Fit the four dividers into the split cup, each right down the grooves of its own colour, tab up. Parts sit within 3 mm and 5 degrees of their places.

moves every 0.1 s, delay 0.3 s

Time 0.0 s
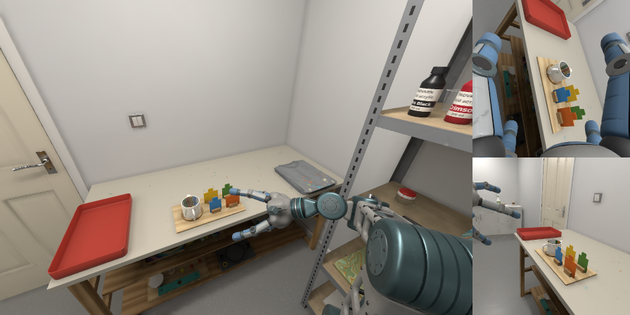C528 R507610360417544534534490594160t500407658i593500658m500593658r407500658e556555284

hold
B504500497
B515500491
B529500482
B542499473
B551498467
B556498465
B557498466
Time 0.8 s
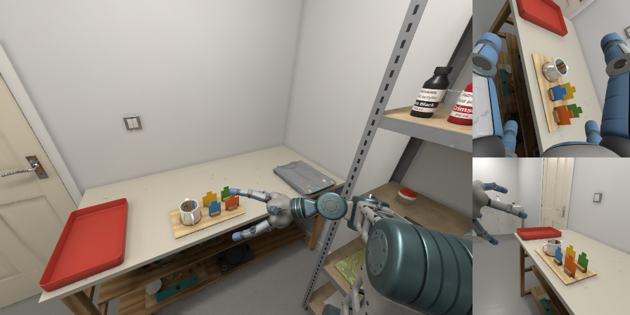C528 R507610360417543534534490594160t500407658i593500658m500593658r407500658e557555282

B554498467
R501500500 B548499471
B538499478
B525499485
R500499498 B511500494
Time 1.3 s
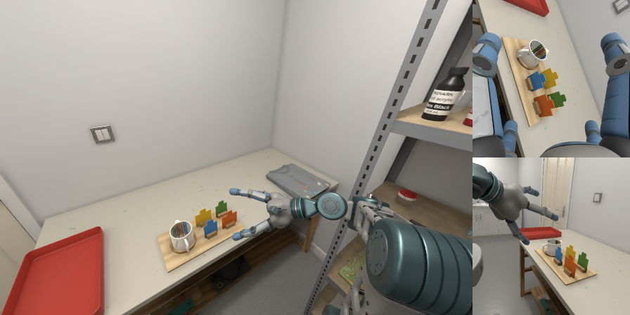C528 R507611360417544534534491594160t500407658i593500658m500593658r407500658e557555281

hold
hold
hold
hold
hold
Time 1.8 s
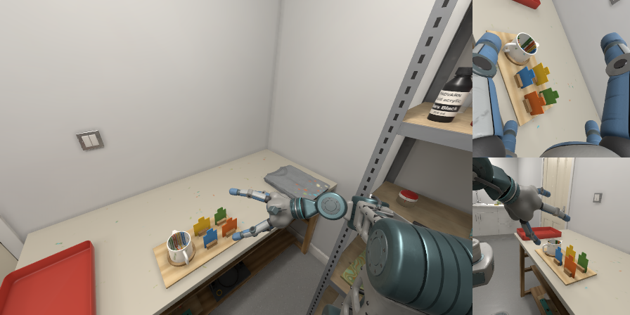C528 R507610360417543534534490594160t500407658i593500658m500593658r407500658e555555284

hold
Ri505500498r495500498
Ri514500493r486500493
Ri520500489r480500489
Ri520500488r480500488
Ri517500488r483500488
Ri513500490r487500490
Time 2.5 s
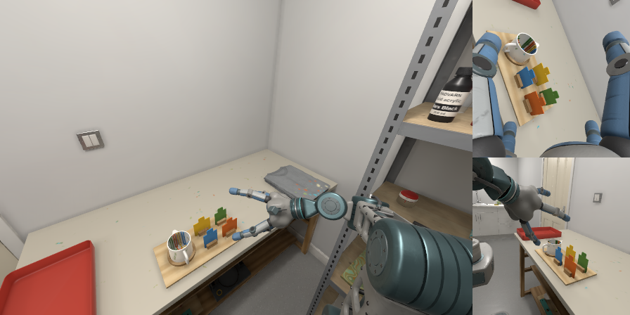C528 R507610360417543534534490594160t500407658i598500656m500593658r402500656e556555283

hold
hold
R499501501500501500500t500504500i502500498m500496500r498500498
R498503503499502499500t500512500m500488500
R496507507498504498500t500512500
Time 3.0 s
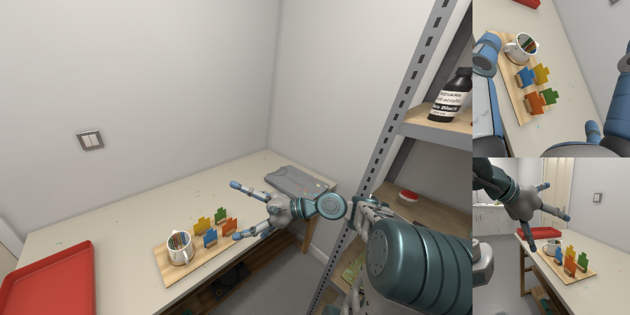C528 R507610360417543534534490594160t500407658i622500640m500593658r378500640e556555283

R494512511498506497500t500511500m500489500
R492515514497508495500t500511500m500490500
R491515515497509495500t500511500m500489500
R491516516496510495500t500511500m500490500
R492516516496510495500t500511500m500490500e501500497
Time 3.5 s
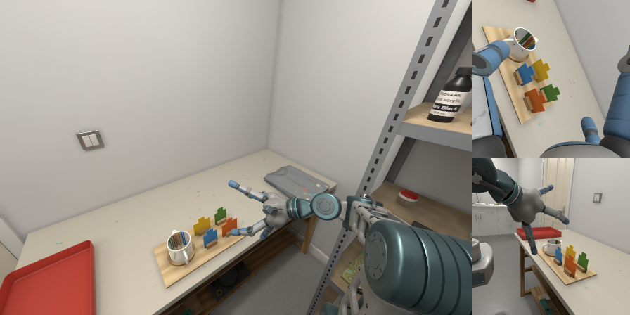C528 R505614363420546538539492592142t500420658i624500638m500581658r376500638e554555283

R492516516496510496500t500511500m500490500e504500500
R492515515496510496500t500511500m500489500e503500503
R491516516496510496500t500511500m500489500e502500505
R491516516496510496500t500511500m500489500
R491516516496510496500t500512500m500489500
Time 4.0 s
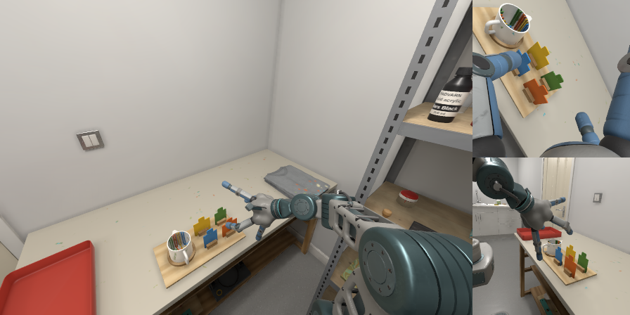C528 R501623373433557548555495584107t500439658i624500638m500565658r376500638e553555283

R491516516495509496500t500512499m500488499
R491516516495509496500t500513499m500487499
R491516516495510497500t500513500m500487500
R491516516495510497500t500511500m500488500
R491516516496509497500t500505500m500488500
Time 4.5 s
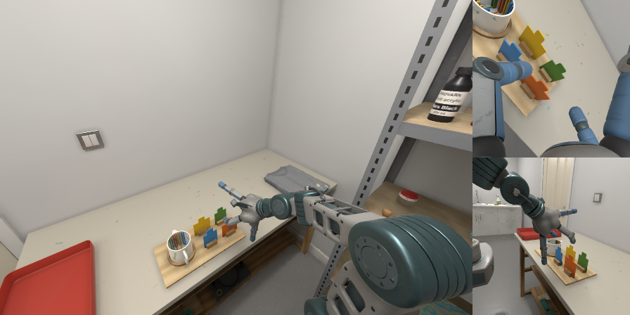C528 R497631381444564552567497574076t500455658i624500638m500550658r376500638e553555288

R492515515496509497500m500498499
R492513513496508498500t500505499i499500501m500493498r501500501
R495509509497506498500t500501500i500500499m500498500r500500499
R498505505t500504498i498500501m500492498r502500501
R499502502t500499501i501500499m500498501r499500499
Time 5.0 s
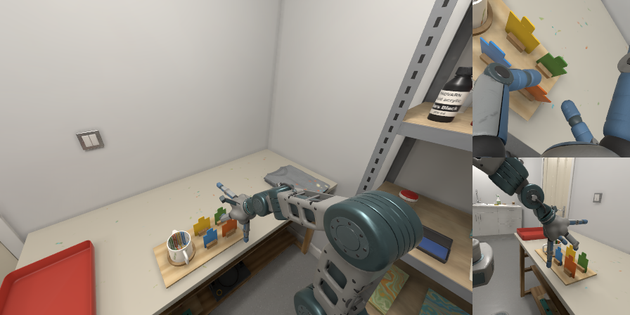C528 R492640389457572555578499562046t500468657i624500638m500534657r376500638e548555299

R500500500500500500500t500502499i500500501m500498499r500500501
R500500500t500498501i501500499m500503501r499500499
Rm500501501
hold
R500502500
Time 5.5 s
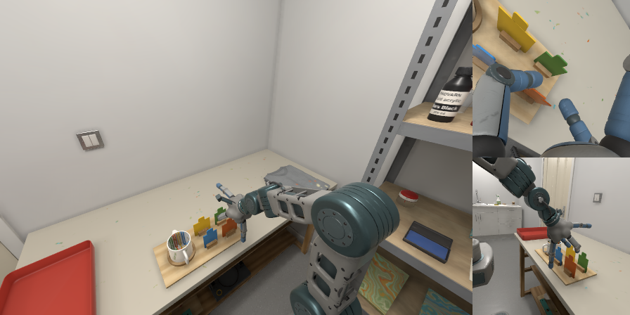C528 R491643392461574555582500558038t500472657i624500638m500529656r376500638e546555304

R500505499
R501511499
R501516499
R501518499
R501518499
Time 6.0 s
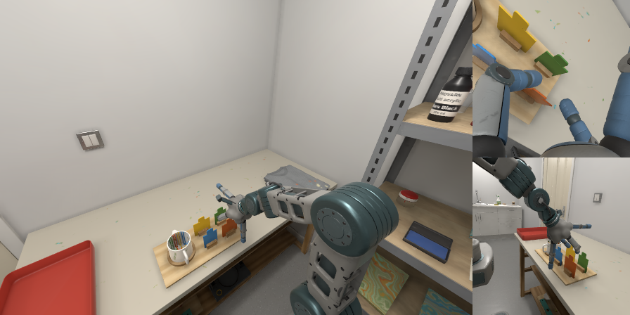C528 R491644392461574555582500558041t500470657i624500638m500530657r376500638e546555304

R501513499
R500508500
R500503500
hold
hold
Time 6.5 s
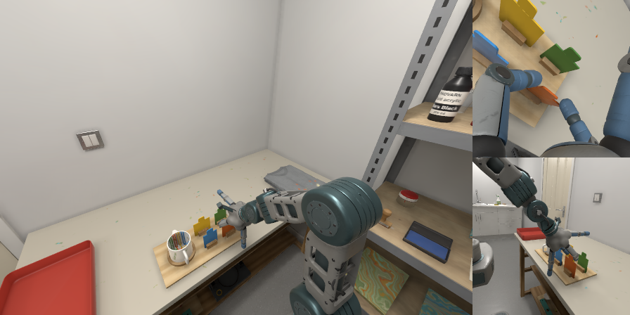C528 R492653391461574555582500558041t500470657i624500638m500530657r376500638e543556309

R500500500t500504500m500495500
hold
Rt500504500m500495500
Rt500504500m500495500
Rt500504500m500496500
Rt500503499i499500501m500495498r501500501
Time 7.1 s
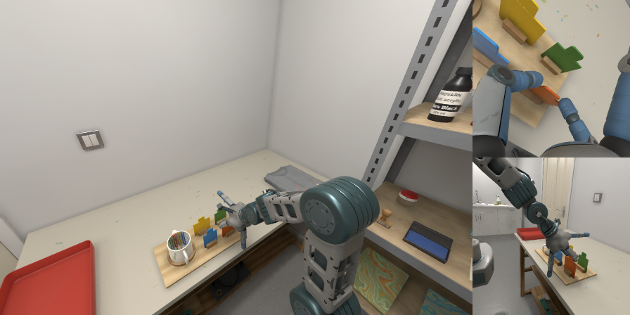C528 R492653392461574555582500558036t500473657i624500638m500527658r376500638e543556310

Rt500506497i497500503m500490495r503500503
Rt500509496i493500506m500485493r507500506
Rt500509496i493500506r507500506
Ri493500506r507500506
Ri493500505r507500505
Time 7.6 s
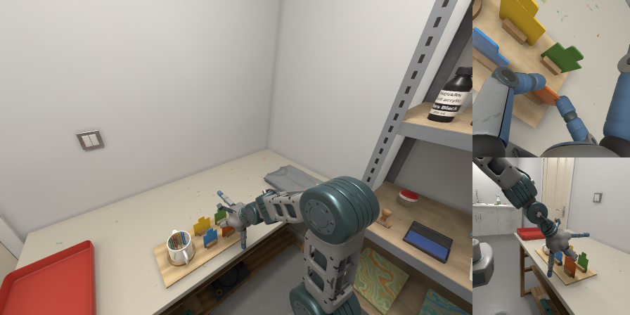C528 R492653392461574555582500558026t500477657i623500639m500522657r377500639e543556310

Ri493500505r507500505
Ri493500505r507500505
Ri493500505r507500505
R500497500i493500504r507500504
R500493500i496500502r503500502
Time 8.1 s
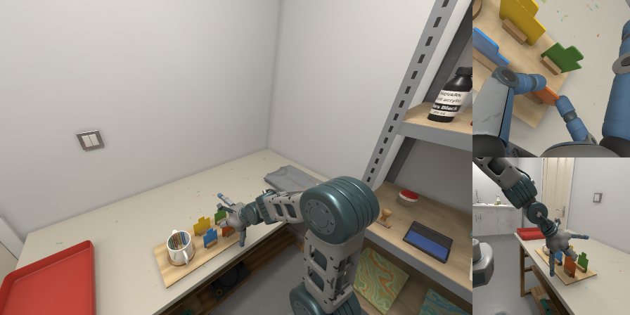C528 R492653392461574555582500558025t500478656i613500647m500521656r387500647e543556310

R500483500
R500474500499498500500i496500502r502500501
R500468500500494500500i495500503r501500501
R500465501500488500500
R497464500500481500500
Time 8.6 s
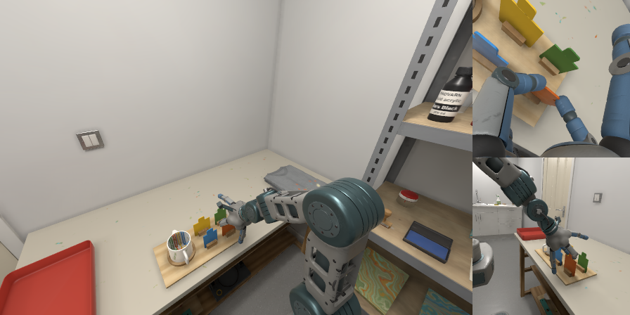C528 R492650392461574555582500558025t500478656i605500652m500521656r394500652e544556307

R494465498500476500500i499500500r497500498
R483471494500473500500r496500497
R473479489500472500500
R465489486499472500500i498500501
R461496484499472501500
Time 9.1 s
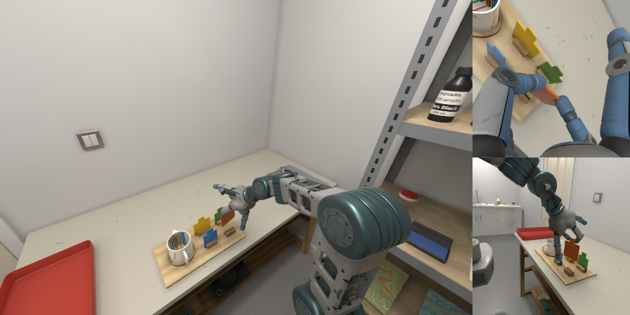C528 R489630391447574540560499580025t500478656i600500655m500521656r394500652e547555304

R459500484500472501500
R459501483500472501500e485509537
R459500483500473500500e481511539
R459501483500473500500
R458503484500473500500
